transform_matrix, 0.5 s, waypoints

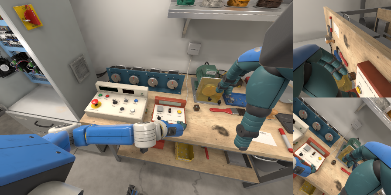R 292 -95 1336, 0 0 -100, 100 0 0, 96, tips 15 -12 123, 21 106 124, 4 106 125. L 458 -29 1014, 78 4 -62, -5 100 1, 37, tips 15 -20 125, 21 -73 125, 4 -73 125. Base. Camera 132 17 1493, 69 17 -70, 24 -97 0
right matrix: 0.000 1.000 -0.003 0.292 1.000 0.000 0.003 -0.095 0.003 -0.003 -1.000 1.336; gripper: 0.096; thumb: 0.015 -0.012 0.123; index: 0.021 0.106 0.124; middle: 0.004 0.106 0.125
left matrix: -0.618 -0.048 0.785 0.458 -0.026 0.999 0.041 -0.029 -0.786 0.006 -0.618 1.014; gripper: 0.037; thumb: 0.015 -0.020 0.125; index: 0.021 -0.073 0.125; middle: 0.004 -0.073 0.125
base: 0.000 0.000 0.000

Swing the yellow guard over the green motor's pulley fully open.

right matrix: 0.000 1.000 -0.003 0.292 1.000 0.000 0.001 -0.094 0.001 -0.003 -1.000 1.336
left matrix: -0.618 -0.048 0.785 0.458 -0.026 0.999 0.041 -0.029 -0.786 0.005 -0.618 1.014; middle: 0.004 -0.074 0.125
base: 0.019 -0.116 -0.001
